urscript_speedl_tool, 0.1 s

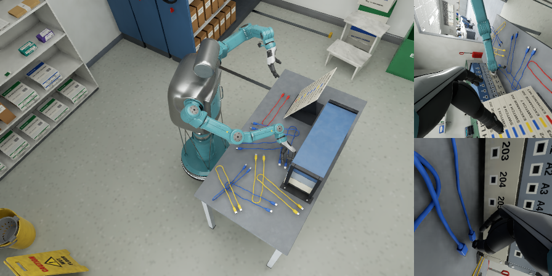R 361 1694 833, -23 71 -67, 95 0 -32, 14, tips 15 26 125, 15 67 126, 6 44 74. L 325 1350 1301, 58 79 -18, 30 0 95, 96, tips 15 12 123, 21 -106 124, 4 -106 125. Base. Camera 2526, -7 85 52, 100 9 0

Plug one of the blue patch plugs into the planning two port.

speedl(in_tool([0.019, -0.001, 0.047, 0.00, 0.00, 0.00]), a=5) # right
rq_move(219) # right
set_thumb([0.000, 0.000, 0.000]) # right
set_index([0.000, 0.000, 0.000]) # right
set_middle([0.000, 0.000, 0.000]) # right
speedl(in_tool([0.000, 0.000, 0.000, 0.00, 0.00, 0.00]), a=5) # left
rq_move(0) # left
set_thumb([0.000, 0.000, 0.000]) # left
set_index([0.000, 0.000, 0.000]) # left
set_middle([0.000, 0.000, 0.000]) # left
set_base([0.000, 0.000, 0.00])
